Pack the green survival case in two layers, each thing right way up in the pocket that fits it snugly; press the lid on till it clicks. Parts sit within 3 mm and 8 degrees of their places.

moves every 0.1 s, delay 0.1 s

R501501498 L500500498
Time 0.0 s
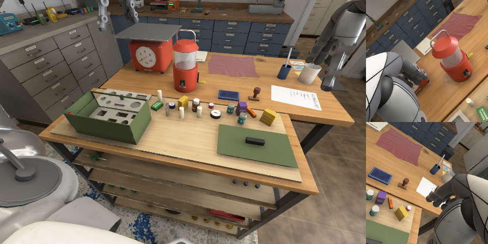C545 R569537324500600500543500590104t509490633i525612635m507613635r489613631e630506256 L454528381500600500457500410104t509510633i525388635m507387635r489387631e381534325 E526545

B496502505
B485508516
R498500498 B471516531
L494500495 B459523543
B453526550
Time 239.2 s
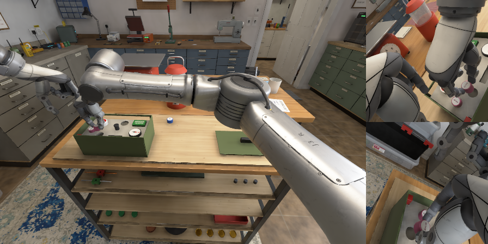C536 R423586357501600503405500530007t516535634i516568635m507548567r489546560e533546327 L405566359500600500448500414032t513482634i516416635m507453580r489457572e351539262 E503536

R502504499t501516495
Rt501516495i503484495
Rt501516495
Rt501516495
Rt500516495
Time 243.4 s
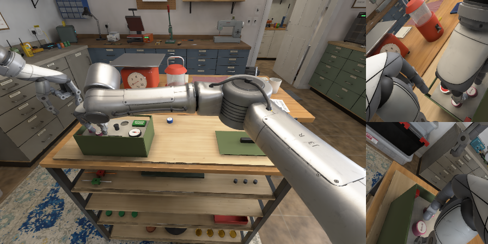C536 R424586356502598518405497529021t514524634i517575636m507547572r489545564e536543327 L405566359500600500448500414032t513482634i516416635m507453580r489457572e351539262 E503536

R535479526497505500500m499500506r500499505
R542487531497505501500t500502500m499500505
R545495534496505501500t500501500r500500502e529496504
R545499534496505501500m500500502
R545502534497505501500
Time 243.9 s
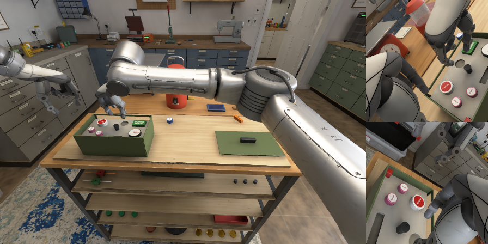C536 R441579370502599513407497537022t514524634i516577636m506547579r489543570e548541329 L405566359500600500448500414032t513482634i516416635m507453580r489457572e351539262 E503536

R545506533497505501500
R545510533496505500500
R545513533496505500500
R544516532497505501500
R542521530497505501500
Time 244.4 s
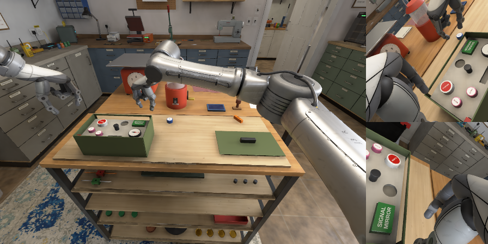C536 R466583389502600505411499546022t514524634i516578636m507547580r489543571e564547330 L405566358500600500448500414032t513482634i516416635m507453580r489457572e351539262 E503536

R539526528497505501500e513512499
R534532525498505501500e509513500
R525533518498504501500
R515529510
R506520503500501500500
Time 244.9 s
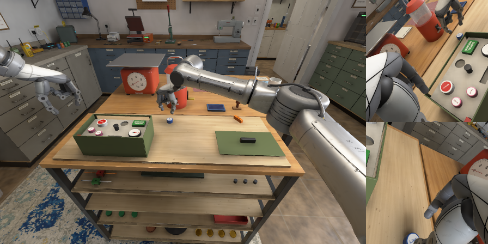C536 R482597402500600500415499552022t514524634i516578636m507547580r489543571e569554330 L404566358500600500448500414032t513482634i516416635m507453580r489457572e351539262 E503536

R502509499
hold
R501500498
hold
hold
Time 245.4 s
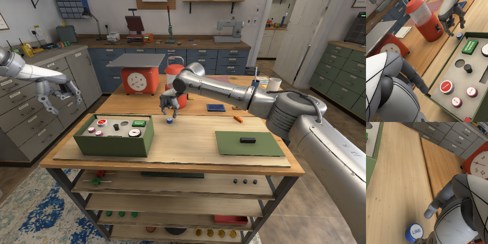C536 R484602403500600500415500553022t514524634i516578636m507547580r489543571e570557330 L404566358500600500448500414032t513482634i516416635m507453580r489457572e351539262 E503536

hold
R500500499
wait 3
R501505498
R501510498
R501512499
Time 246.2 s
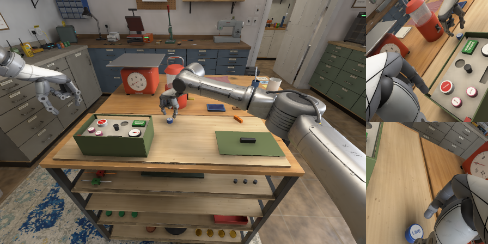C536 R483602403500600500415500553022t514524634i516578636m507547580r489543571e570557330 L404566358500600500448500414032t513482634i516416635m507453580r489457572e351539262 E503536

R501512499
R501512499
R501510498
R501506499
R501502499
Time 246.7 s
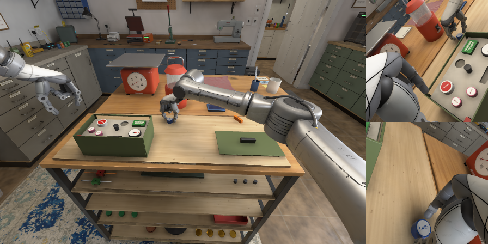C536 R483609403500600500415500553022t514524634i516578636m507547580r489543571e570561330 L404566358500600500448500414032t513482634i516416635m507453580r489457572e351539262 E503536

hold
Rt500502500i500498500
Rt501505500i500494500
hold
Rt501504500i500494500
Rt501504500i500494500
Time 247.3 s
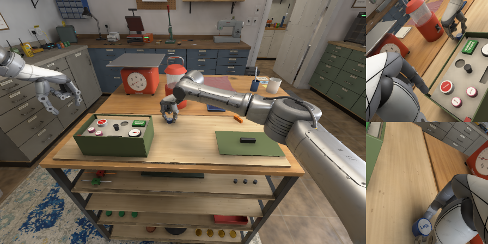C536 R483609403500600500415500553015t515528634i516573636m507547580r489543571e570561330 L404566358500600500448500414032t513482634i516416635m507453580r489457572e351539262 E503536

Rt500503499i500496499
Rt500509498i501490497m500500498r500501498
Rt501516496i502484495m500500496r500500497
R501499498t501517495i502484495r500500497
R501490498t502518495i503483495m500500497r500500497
R500478498t502518495m500500497r500500497
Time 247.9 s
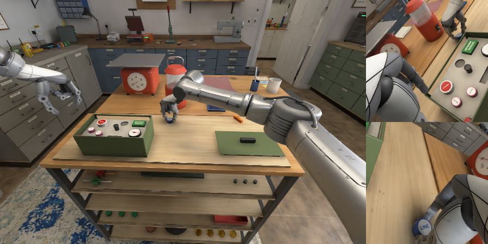C536 R483609403500600500415500553013t515530634i516570635m507547577r489543568e570561330 L404566358500600500448500414032t513482634i516416635m507453580r489457572e351539262 E503536

R495465495499501501500t501518495m500500497r500500497
R489457490t501518495m500500497r500501497e490471502
R479456485498500501500t501518495m500500497r500501497
R471460479t501518495m500500497r500501497
R464468475498500501500t501518495m500500497
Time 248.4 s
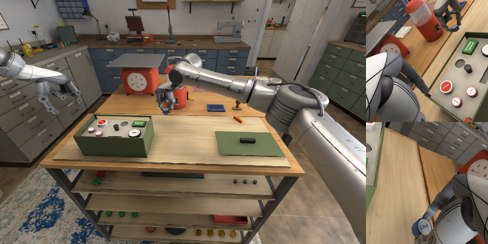C536 R476589398498600498416500554012t515530634i517570635m507547572r489545563e566549330 L404566358500600500448500414032t513482634i516416635m507453580r489457572e351539262 E503536

R461473473497500502500t501518495m500500497r500501498
R458480471497500502500t501518495m500501498
R456486470498500502500t501518495m500501498r500501499
R455495469498500502500t501518495m500501499e468491498
R457503470498500502500t501518495e471496497
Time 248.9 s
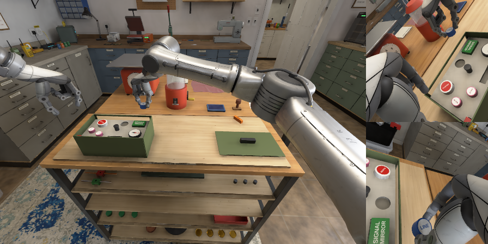C536 R454578384496600494416500554013t515530634i517570635m507548568r489546560e553543330 L404566358500600500448500414032t513482634i516416635m507453580r489457572e351539262 E503536

R465514475498500502500t501518495r500501500e476505498
R476523482498500501500t501518495e481511499
R489525490t502518495e489513500
R497520496t502518495e496511500
R501512498t502518495e498506500
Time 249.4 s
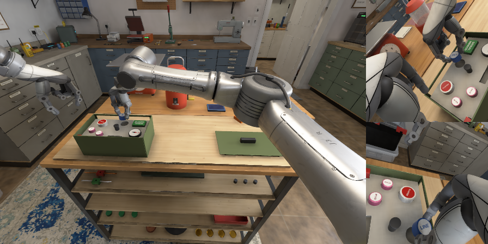C536 R441586375495599491416500554013t515530634i517570635m507548568r489547560e546547329 L405566359500600500448500414032t513482634i516416635m507453580r489457572e351539262 E503536

Rt502518495e499500499
Rt502518495
Rt502518495
Rt502518495
R502502499500500501500t502518495
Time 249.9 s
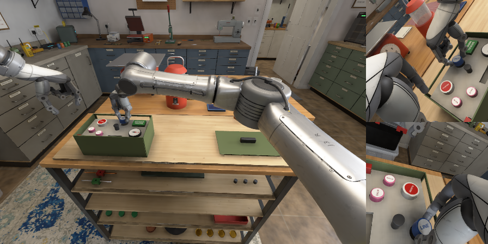C536 R441588374494599491416500554013t515530634i517570635m507548568r489547560e546547330 L405566358500600500448500414032t513482634i516416635m507453580r489457572e351539262 E503536

R502503498501500501500t502518495
R502503498t502518495
R501503499t502518495
R501503499t502518495
R501503499t502518495
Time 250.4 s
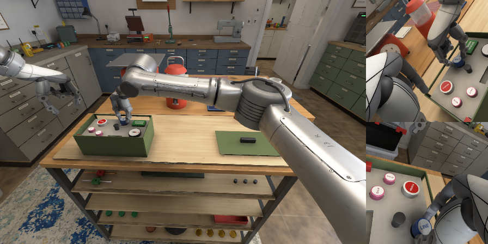C536 R441589374493599492416499554013t515530634i517570635m507548568r489547560e547548330 L405566358500600500448500414032t513482634i516416635m507453580r489457572e351539262 E503536

Rt502518495
R502501499501500499500t502518495
R501501498503500498500t502518495
R500501497505500497500t502518495
R500502497506500497500t502518495
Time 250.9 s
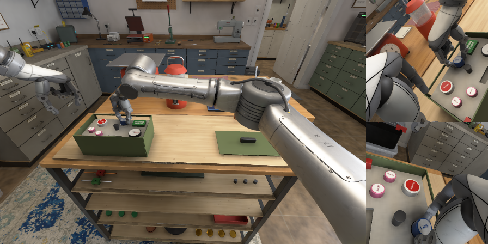C536 R441590374495600494416499554013t515530634i517570635m507548568r489547560e547548330 L405566358500600500448500414032t513482634i516416635m507453580r489457572e351539262 E503536

R500502497505500497500t502518495
R500501498503500498500t502518495
Rt502518495
Rt502518495
hold
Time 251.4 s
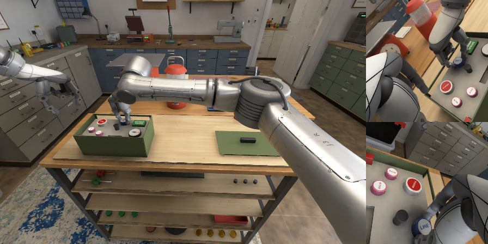C536 R440590374499600500416499554013t515530634i517570635m507548568r489547560e546547329 L405566358500600500448500414032t513482634i516416635m507453580r489457572e351539262 E503536

Rt501513497i501487497
R501500498t500505499i500496499
Rt500499500i501500500
Ri501500500
Rt500499500i501500500
Ri500501500
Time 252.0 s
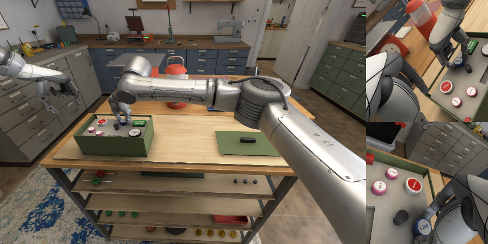C536 R440590374499600500416499554016t515528634i517572636m507548568r489547560e546547329 L405566358500600500448500414032t513482634i516416635m507453580r489457572e351539262 E503536

Rt500498500i500503500
Rt500496499i500504499
Rt500497500m500500501r500499501
Rm500499506r500498505
R501499499t500498500i499503500m500498508r500499506
